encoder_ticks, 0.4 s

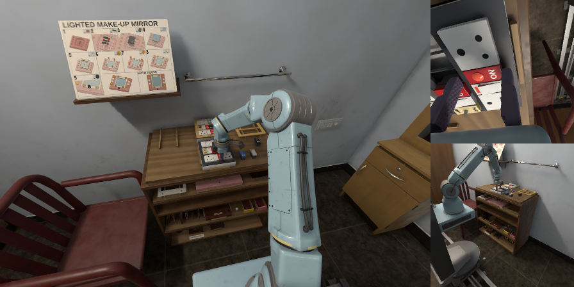R joints 18 42 32 96 -42 57 -81, 597 32 854, 0 1 -100, -100 -1 0, 52. Torso joints 438. Base. Head -11 40. Camera 22 169 1436, 76 -14 -64, -19 -98 0
2249,2525,2407,3146,1570,2700,1129,52,438,0,0,2048,1926,2500

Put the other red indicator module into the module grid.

2249,2517,2410,3137,1572,2714,1120,52,438,0,0,2048,1925,2500
